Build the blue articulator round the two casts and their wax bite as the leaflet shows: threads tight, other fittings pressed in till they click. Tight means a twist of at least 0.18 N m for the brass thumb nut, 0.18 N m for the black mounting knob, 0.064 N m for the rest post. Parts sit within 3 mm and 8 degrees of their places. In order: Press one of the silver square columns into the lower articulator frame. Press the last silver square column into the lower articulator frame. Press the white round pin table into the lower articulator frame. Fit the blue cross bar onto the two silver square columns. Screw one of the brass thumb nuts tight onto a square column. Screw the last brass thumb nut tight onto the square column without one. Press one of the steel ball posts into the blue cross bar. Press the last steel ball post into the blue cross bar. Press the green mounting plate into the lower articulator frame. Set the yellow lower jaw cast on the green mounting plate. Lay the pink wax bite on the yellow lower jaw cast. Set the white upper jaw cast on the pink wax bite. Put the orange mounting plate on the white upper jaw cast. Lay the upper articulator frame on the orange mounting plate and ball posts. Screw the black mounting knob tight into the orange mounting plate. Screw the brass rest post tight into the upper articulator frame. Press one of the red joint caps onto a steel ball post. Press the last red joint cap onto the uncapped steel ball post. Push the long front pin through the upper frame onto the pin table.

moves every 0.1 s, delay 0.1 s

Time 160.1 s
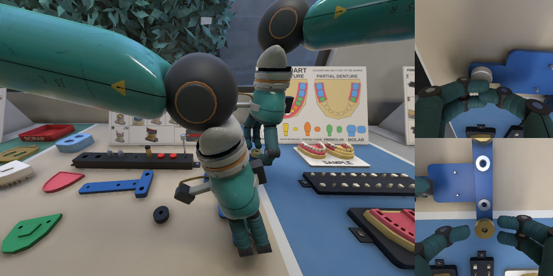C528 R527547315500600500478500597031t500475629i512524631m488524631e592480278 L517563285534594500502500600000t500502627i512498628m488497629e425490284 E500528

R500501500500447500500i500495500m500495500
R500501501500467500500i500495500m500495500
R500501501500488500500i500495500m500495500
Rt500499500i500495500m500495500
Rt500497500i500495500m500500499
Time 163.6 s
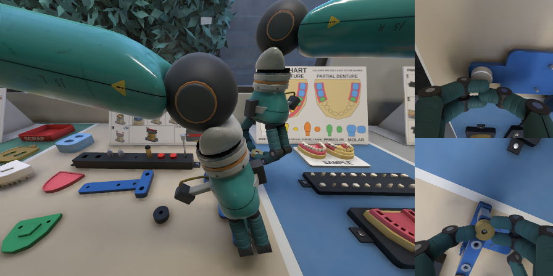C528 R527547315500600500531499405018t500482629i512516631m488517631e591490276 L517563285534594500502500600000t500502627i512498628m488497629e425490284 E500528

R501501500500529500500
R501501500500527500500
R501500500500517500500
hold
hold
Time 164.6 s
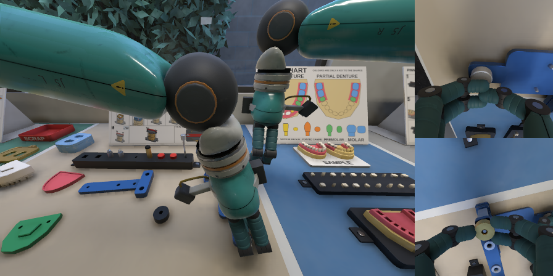C528 R527547315500600499470499405017t500482629i512516631m488517631e591492276 L517563285534594500502500600000t500502627i512498628m488497629e425490284 E500528

R501501500500525500500
R501501500500525500500
R501500500500525500500
R501500500500524500500
R500500500501515500500
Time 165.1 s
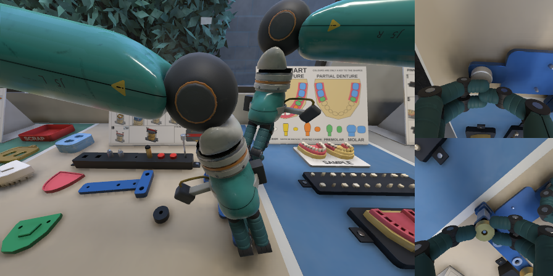C528 R528547315500600499431499428017t500482629i512515631m488517631e591494275 L517563285534594500502500600000t500502627i512498628m488497629e425490284 E500528

R500500500501506500500
hold
hold
hold
R500500501500512500500
R500500501500522500500
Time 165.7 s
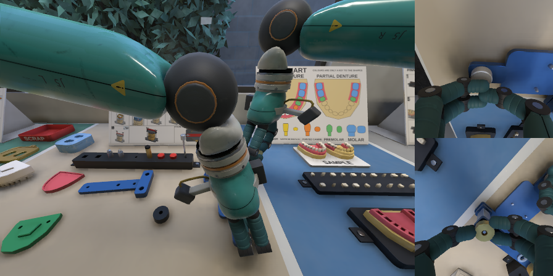C528 R527547315499600500426499433017t500482629i512515631m488517631e591495275 L517563285534594500502500600000t500502627i512498628m488497629e425490284 E500528

R500500500500517499500
Rt500511494m500486493
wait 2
Rt500510495i500493495m500488494
R500501501500501500500t500504498i500497498m500495498
Rt500499500i500501500m500501500
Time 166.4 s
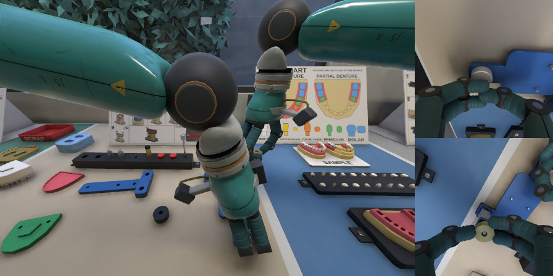C528 R527547315500600500415500448017t500482629i512513630m488518631e591495275 L517563285534594500502500600000t500502627i512498628m488497629e425490284 E500528

Rt500498500i500502500m500502500
Rt500497500i500504500m500503500
Rt500496500i500505500m500504500
R500500500t500493500i500510500m500506500
Rt500496500i500508500
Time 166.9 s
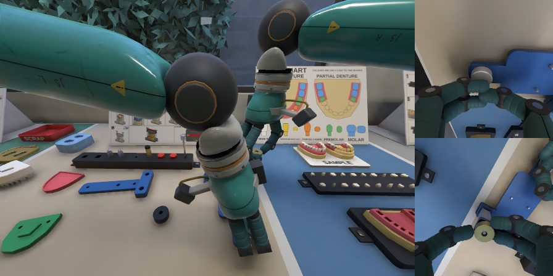C528 R527547315500600500414500449025t500477629i512518630m488521631e591495275 L517563285534594500502500600000t500502627i512498628m488497629e425490284 E500528

Rm500504500
hold
R500500500500498500500
R500500501500482500500m500500501
R500499501500461500500m500499500
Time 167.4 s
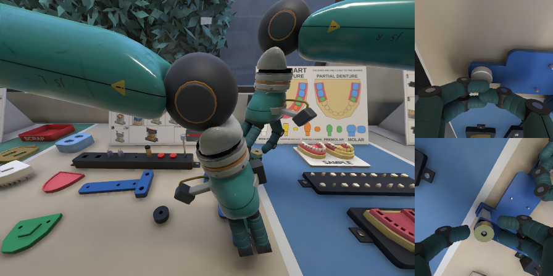C528 R527547315500600500416500445034t500474629i512524630m488526631e591495275 L517563285534594500502500600000t500502627i512498628m488497629e425490284 E500528

R500498502500449500500
R499499502500446500500
R499500502500446500500
R499500501500446500500
R499500501500446500500
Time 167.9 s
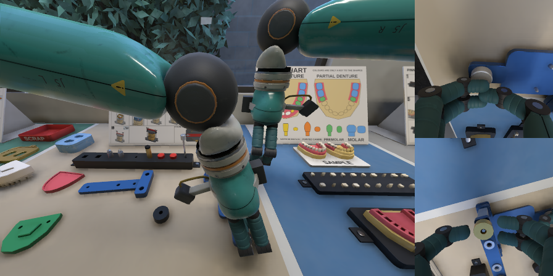C528 R527546316500600500496500400034t500474629i512525630m488525631e591490276 L517563285534594500502500600000t500502627i512498628m488497629e425490284 E500528

R499501500500446500500
R500500501500447500500
R500500500500446500500
R500500500500447500500
R500501500500446500500t500502500i500498500m500497500
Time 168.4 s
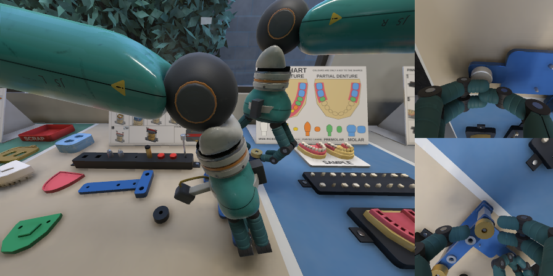C528 R527546316500600500587500451034t500474629i512525630m488525631e592487277 L517563285534594500502500600000t500502627i512498628m488497629e425490284 E500528

R500501500500446500500t500505500i500495500m500495500
R500502500500448499500m500495500
R501501500500464499500t500504500i500495500m500495500
R500500500500485500500i500495500m500495500
Rt500502500i500495500m500495500
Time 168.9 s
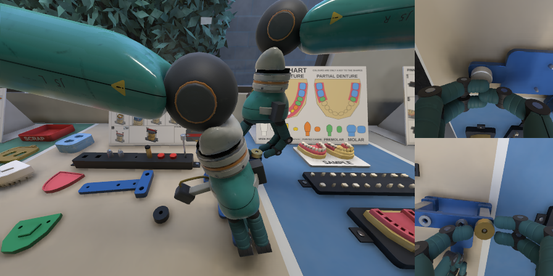C528 R527547315500600500598500522022t500479629i512518630m488518631e592484277 L517563285534594500502500600000t500502627i512498628m488497629e425490284 E500528

Rt500503500i500495500m500495500
Rt500499500i500499500m500499500
Rt500503498i500497498m500497498
R500501501t500508495i500493496m500493496
Rt500513492i500490494m500490494
Rt500512494i500490495
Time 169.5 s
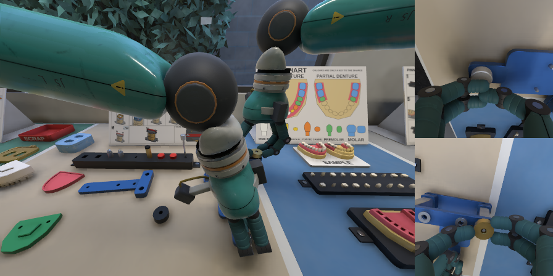C528 R527547316500600500598500522018t500481628i512516630m488516630e592485277 L517563285534594500502500600000t500502627i512498628m488497629e425490284 E500528

Rt500513494i500489495m500489495
hold
R500500500499509500500t500512494
R500500500499521500500i500488494m500488494
R500500500500527501500
R500500500500529501500
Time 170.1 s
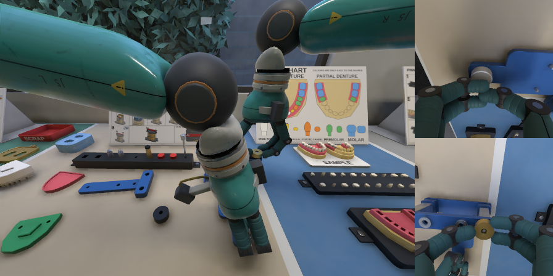C528 R527547316500600500600500498018t500481629i512516630m488516631e592485277 L517563285534594500502500600000t500502627i512498628m488497629e425490284 E500528

R500501500500530500500
R500501500500530500500
R499501500500530500500i500492495m500486493
R499500500500529500500
R498500499500520501500
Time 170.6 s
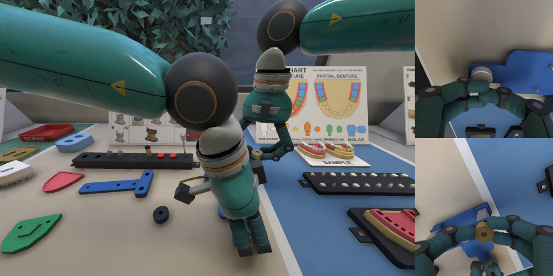C528 R527547316501600500587499450016t500482629i512511630m488518631e591487277 L517563285534594499502500600000t500502627i512498628m488497629e425490284 E500528

R498500499500509501500t500513493i500494497m500483492
hold
hold
hold
R498500498500511500500
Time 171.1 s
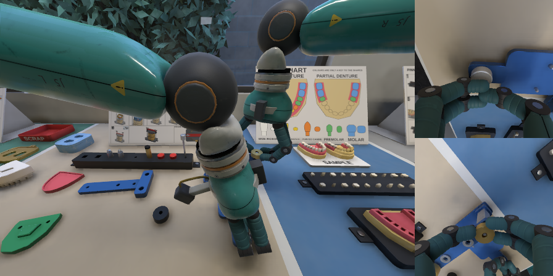C528 R527547316500600500579500439015t500482629i512510629m488518631e592487277 L517563285534594500502500600000t500502627i512498628m488497629e425490284 E500528

R498500498500520500500
R498500498500515500500
R498500498500506500500t500513493i500497499m500482491
hold
hold
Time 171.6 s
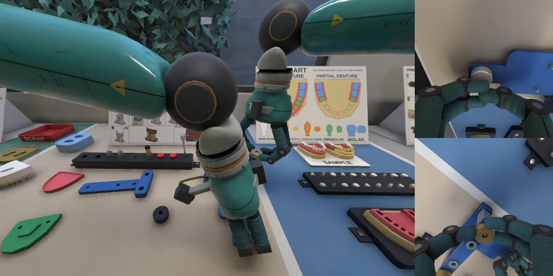C528 R528547316500600500565501424014t500482629i512508629m488518631e592488276 L517563285534594499502500600000t500502627i512498628m488497629e425490284 E500528

hold
R500500500
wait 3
R500500500500500500500
hold
Rt500513492i500499499m500482490
hold
Rt500511494m500485492
Rt500504498i500499500m500494498
Rt500499500i500501500m500500501
Rt500498500i500502500m500502500
Rt500497500i500504500m500503500
Rt500496500i500505500m500504499
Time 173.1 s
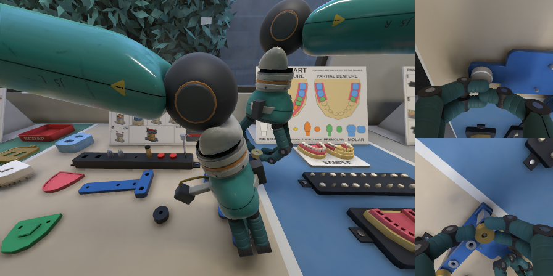C528 R528547316499600500566501425017t500480630i512510629m488520632e592488276 L517563285534594500502500600000t500502627i512498628m488497629e425490284 E500528

Rt500491500i500512500m500508499
Rt500494500i500515501m500504499
Rt500498500i500510501
hold
Rm500499500
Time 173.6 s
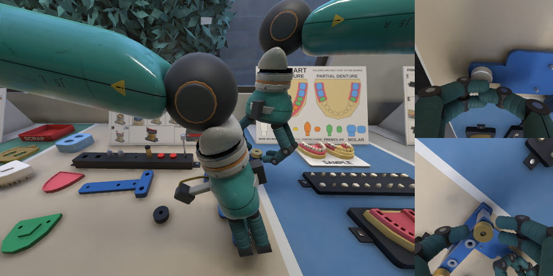C528 R528547316499600500566501425034t500474630i512524630m488525631e592488276 L517563285534594500502500600000t500502627i512498628m488497629e425490284 E500528

hold
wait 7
R499487499t500499500m500501500 L499488501t500496497i500503499m500504497
R497472498 L498472502500501500500t500503499i500496501m500497499
R497456500500503500500 L492457505501502502500t500513503i500487502m500487501
R499448499499505499500 L482453510501504504500t500517502i500487501
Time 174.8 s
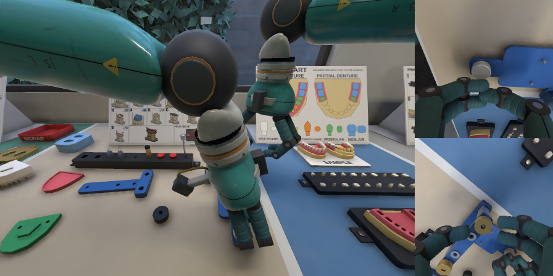C528 R527539315499600500565501424034t500474630i512524630m488525631e592482277 L516554286534594500503499600000t500504627i512497628m488496629e423483285 E500528

R505443497499506500500 L467462519501505505500t500515503i500486502m500486502
R512445493500507500500e511465497 L453477526501505505500t500508501i500491501
R526455486500507500500e525465488 L447490530501505505500m500495500
R539466479499506500500e536473478 L445496532502506506500t500501499
R549481474499506500500e544486470 L445500532502506506500
